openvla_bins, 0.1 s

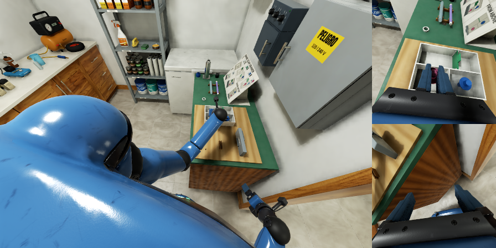R 345 365 647, 16 1 99, 70 71 -12, 94. L 201 -90 892, 7 -18 98, 100 8 -5, 16. Base. Camera 771, 0 -61 -79

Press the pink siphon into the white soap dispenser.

128 128 128 128 128 128 255 128 128 128 128 128 128 0 128 128 128
